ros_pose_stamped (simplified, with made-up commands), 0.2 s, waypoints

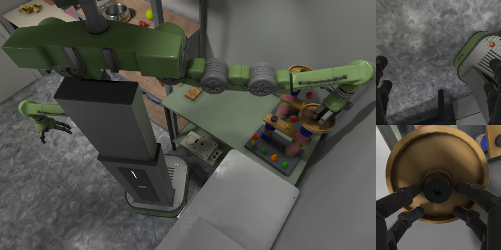R 61 -833 1142, 0 1 -100, 62 -79 0, 42, tips 18 -28 146, 18 29 147, -18 28 146, -18 -28 146. L 11 507 842, 0 0 -100, 51 -86 0, 126, tips 18 74 147, 18 -74 147, -18 -74 147, -18 74 147. Base. Camera -546 -357 1942, 53 9 -84, 12 -99 -3
right_pose: {position: {x: 0.0605, y: -0.8327, z: 1.1424}, orientation: {x: -0.945, y: -0.327, z: -0.003, w: 0.002}}
right_gripper: {position: 0.0418}
right_thumb: {thumb_x: 0.0184, thumb_y: -0.0285, thumb_z: 0.1464}
right_index: {index_x: 0.0184, index_y: 0.0293, index_z: 0.1468}
right_middle: {middle_x: -0.0184, middle_y: 0.0281, middle_z: 0.1460}
right_ring: {ring_x: -0.0184, ring_y: -0.0284, ring_z: 0.1462}
left_pose: {position: {x: 0.0110, y: 0.5073, z: 0.8424}, orientation: {x: 0.964, y: 0.265, z: 0.000, w: 0.001}}
left_gripper: {position: 0.1261}
left_thumb: {thumb_x: 0.0184, thumb_y: 0.0740, thumb_z: 0.1466}
left_index: {index_x: 0.0184, index_y: -0.0741, index_z: 0.1465}
left_middle: {middle_x: -0.0184, middle_y: -0.0741, middle_z: 0.1465}
left_ring: {ring_x: -0.0184, ring_y: 0.0741, ring_z: 0.1465}
base: {forward: 0.0000, left: 0.0000, turn_left: 0.000}

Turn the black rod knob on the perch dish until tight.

right_pose: {position: {x: 0.0684, y: -0.8387, z: 1.1423}, orientation: {x: -0.826, y: -0.564, z: 0.001, w: 0.000}}
right_gripper: {position: 0.0411}
right_thumb: {thumb_x: 0.0183, thumb_y: -0.0280, thumb_z: 0.1463}
right_index: {index_x: 0.0184, index_y: 0.0287, index_z: 0.1468}
right_middle: {middle_x: -0.0184, middle_y: 0.0286, middle_z: 0.1461}
right_ring: {ring_x: -0.0184, ring_y: -0.0285, ring_z: 0.1462}
left_pose: {position: {x: 0.0108, y: 0.5073, z: 0.8425}, orientation: {x: 0.964, y: 0.265, z: -0.001, w: 0.000}}
